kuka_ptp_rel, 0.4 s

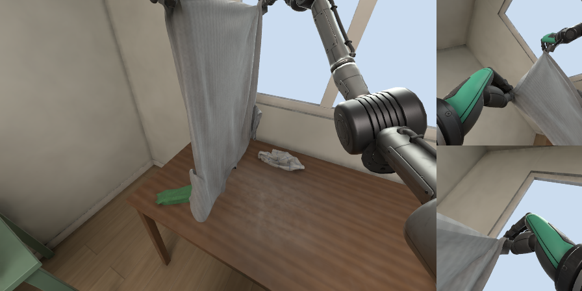R joints 83 23 -21 47 43 -29 -11, 785 -316 1533, 87 7 -49, 49 4 87, 0, tips 17 38 125, 21 52 126, 5 49 125, -12 47 121, -28 49 109. L joints 95 21 -52 118 30 -98 59, 444 -22 1534, 69 -13 -72, -70 14 -70, 0, tips 15 -44 123, 22 -51 126, 4 -48 125, -13 -47 122, -28 -49 110. Torso joints 451. Base. Head -12 38. Camera 85 -18 1523, 77 -16 -62, -21 -98 0

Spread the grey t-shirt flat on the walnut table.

R: PTP_REL {A1 -6.71, A2 2.34, A3 0.92, A4 5.98, A5 -1.95, A6 -0.81, A7 2.92}
L: PTP_REL {A1 -5.24, A2 1.64, A3 -2.29, A4 4.22, A5 -2.34, A6 1.36, A7 2.00}
